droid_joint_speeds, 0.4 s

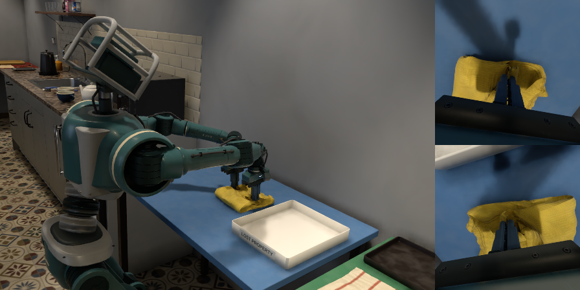R joints 88 6 -111 47 99 -69 -50, 617 -71 829, 11 1 -99, -99 -2 -11, 2. L joints 83 6 -95 49 -96 77 133, 610 55 840, 11 1 -99, 99 -2 11, 4. Torso joints 357. Base. Camera -388 -1090 1507, 58 75 -31, 80 -60 5

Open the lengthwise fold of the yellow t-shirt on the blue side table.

[0.11, 0.08, 0.04, 0.18, -0.01, -0.08, 0.09, 0.98, 0.07, 0.04, 0.02, 0.11, 0.02, 0.07, 0.05, 0.97, 0.000, 0.000, 0.000, 0.000]
